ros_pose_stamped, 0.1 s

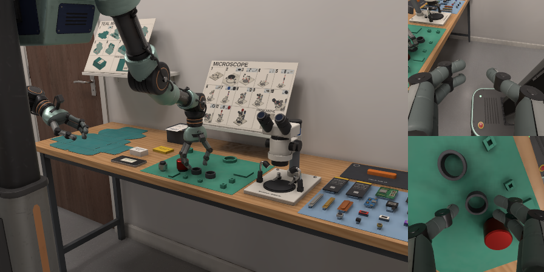R 530 -174 42, 0 0 -100, -80 60 0, 50, tips 0 -34 146, 12 34 147, -12 33 147. L 218 93 206, 0 -88 -47, -100 0 0, 30, tips 0 24 145, 12 -23 146, -12 -23 146. Base. Camera -647 -880 532, 84 48 -27, 49 -87 -3
right_pose: {position: {x: 0.5301, y: -0.1739, z: 0.0425}, orientation: {x: 0.445, y: -0.896, z: 0.002, w: 0.000}}
right_gripper: {position: 0.0502}
right_thumb: {thumb_x: 0.0000, thumb_y: -0.0341, thumb_z: 0.1457}
right_index: {index_x: 0.0115, index_y: 0.0336, index_z: 0.1466}
right_middle: {middle_x: -0.0115, middle_y: 0.0328, middle_z: 0.1469}
left_pose: {position: {x: 0.2180, y: 0.0927, z: 0.2057}, orientation: {x: 0.604, y: -0.608, z: 0.365, w: 0.365}}
left_gripper: {position: 0.0296}
left_thumb: {thumb_x: 0.0000, thumb_y: 0.0240, thumb_z: 0.1452}
left_index: {index_x: 0.0115, index_y: -0.0229, index_z: 0.1465}
left_middle: {middle_x: -0.0115, middle_y: -0.0227, middle_z: 0.1464}
base: {forward: 0.0000, left: 0.0000, turn_left: 0.000}

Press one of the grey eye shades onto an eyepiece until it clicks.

right_pose: {position: {x: 0.5322, y: -0.1727, z: 0.0229}, orientation: {x: 0.444, y: -0.896, z: 0.002, w: 0.000}}
right_gripper: {position: 0.0506}
right_thumb: {thumb_x: 0.0000, thumb_y: -0.0339, thumb_z: 0.1458}
right_index: {index_x: 0.0115, index_y: 0.0333, index_z: 0.1465}
right_middle: {middle_x: -0.0115, middle_y: 0.0331, middle_z: 0.1469}
left_pose: {position: {x: 0.2185, y: 0.0927, z: 0.2055}, orientation: {x: 0.604, y: -0.607, z: 0.365, w: 0.365}}
left_gripper: {position: 0.0303}
left_thumb: {thumb_x: 0.0000, thumb_y: 0.0237, thumb_z: 0.1451}
left_index: {index_x: 0.0115, index_y: -0.0226, index_z: 0.1465}
left_middle: {middle_x: -0.0115, middle_y: -0.0233, middle_z: 0.1472}
